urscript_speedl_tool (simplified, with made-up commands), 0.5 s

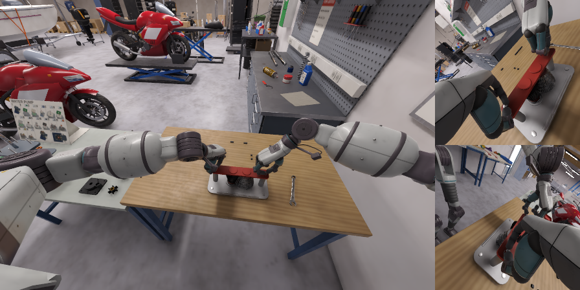R 216 555 389, 2 100 -1, -100 2 -8, 0, tips 24 43 133, 28 71 136, 9 54 81. L -10 555 417, -2 100 1, -57 0 -82, 0, tips 24 -42 133, 27 -69 136, 9 -55 82. Base. Camera 670, 0 70 72, 100 0 0

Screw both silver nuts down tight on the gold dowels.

right: speedl(in_tool([-0.001, -0.005, 0.000, 0.00, 0.00, 1.31]), a=5)
right: rq_move(255)
right: set_thumb([0.000, 0.000, 0.000])
right: set_index([0.000, 0.000, 0.000])
right: set_middle([0.000, 0.004, -0.003])
left: speedl(in_tool([0.004, -0.002, -0.001, 0.00, 0.00, 1.32]), a=5)
left: rq_move(255)
left: set_thumb([-0.002, -0.003, -0.002])
left: set_index([0.000, 0.000, 0.000])
left: set_middle([0.000, -0.001, -0.003])
set_base([0.000, 0.000, 0.000])
